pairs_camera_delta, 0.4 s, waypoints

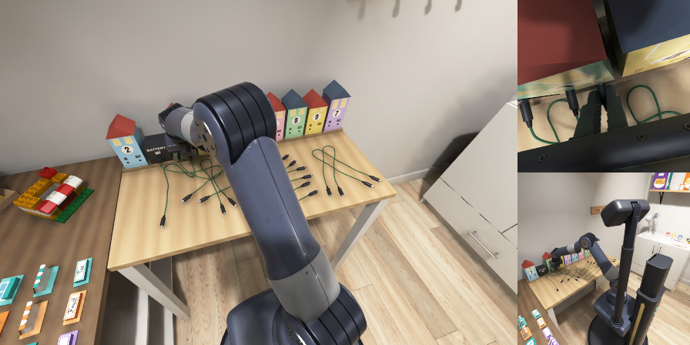R -245 -69 807, -12 31 94, 96 -20 19, 10. Base. Head -16 48. Camera 600, 0 -67 -74

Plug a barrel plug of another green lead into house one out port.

position x=-1 y=-3 z=+2 rotation rx=+0.2 ry=-0.2 rz=+0.1 grip=-10 | base forward=+0 left=+0 turn_left=+0.0 | head pan=+0.6 tilt=+0.0
